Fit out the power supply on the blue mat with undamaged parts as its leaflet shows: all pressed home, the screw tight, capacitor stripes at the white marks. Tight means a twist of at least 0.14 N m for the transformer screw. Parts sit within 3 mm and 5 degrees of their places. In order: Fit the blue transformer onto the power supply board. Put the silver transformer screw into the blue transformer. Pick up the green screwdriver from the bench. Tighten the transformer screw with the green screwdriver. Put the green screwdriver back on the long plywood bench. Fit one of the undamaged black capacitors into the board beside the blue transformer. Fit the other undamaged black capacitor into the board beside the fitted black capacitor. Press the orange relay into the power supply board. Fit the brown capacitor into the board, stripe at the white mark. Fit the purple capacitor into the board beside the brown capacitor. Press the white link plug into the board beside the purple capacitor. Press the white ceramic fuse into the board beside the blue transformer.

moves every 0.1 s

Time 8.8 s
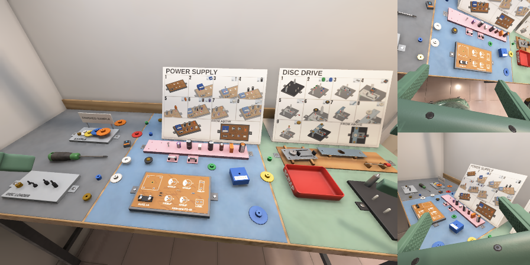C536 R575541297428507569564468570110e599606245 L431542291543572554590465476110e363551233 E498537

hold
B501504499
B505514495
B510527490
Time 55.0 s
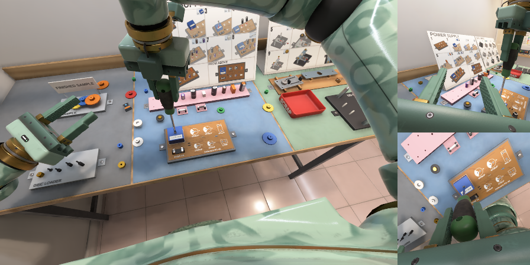C557 R482566320501600503597500474033e554522323 L435567315562491578578515439056e378575203 E488558

R502503501500553499500
R502503500501552499500
R502503500501552499500
R501503500500553499500
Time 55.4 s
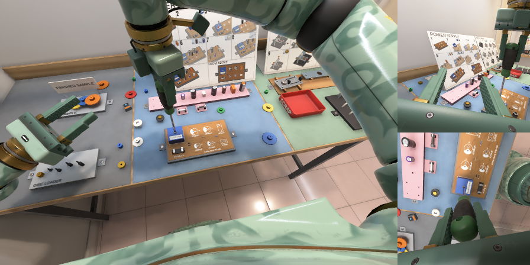C557 R483566320502600502550501413033e553526323 L435567315562491578578515439056e378575204 E488558

R501502501500549499500
R501498501500530499500e497508500
R501494500501508499500
R501494500501481499500
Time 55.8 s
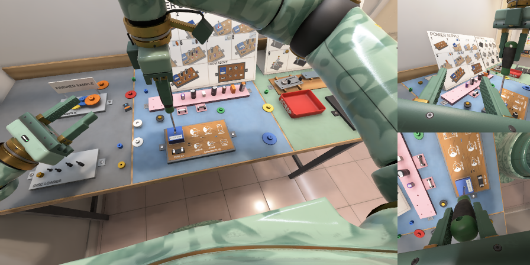C557 R483565320503600502521501402033e551529323 L434567315562491578578515439056e377575203 E488558

R500497499500459500500
R500499499500450500500
R500499499500449500500
R500498500500448501500
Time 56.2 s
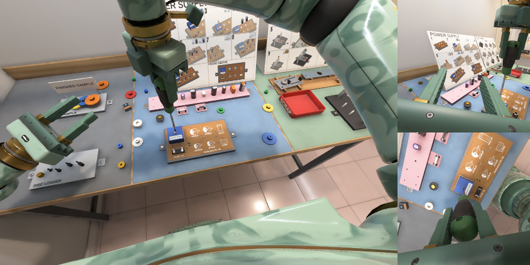C557 R482565320502600503582500443033e553523323 L434567315562491578578515439056e378575203 E488558

R500499500500448501500
R500499499500449500500
R500499499500449500500
R500499499500449500500e502494499
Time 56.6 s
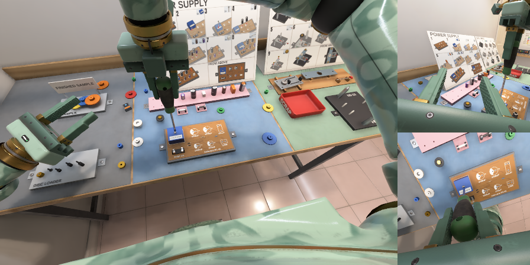C557 R483565320501600503598499517033e554518322 L435567315562491578578515439056e378575203 E488558

R500499500500448500500
R500500500500448500500
R500499500500449500500
R500499499500449500500
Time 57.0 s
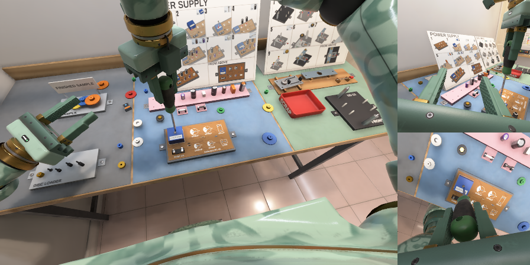C557 R482565320500600502557498582033e555515321 L434567315562491578578515439056e378575203 E488558

R500499499500449501500
R500499499500448501500
R500499499500448500500
R500499499500449500500
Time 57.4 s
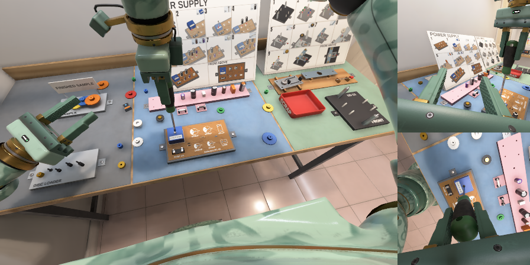C557 R482565320500600501483499598033e555512320 L434567315562491578578515439056e378575203 E488558

R500499499500449500500
R501499500500448500500
R501500499500448500500
R500499499500448500500
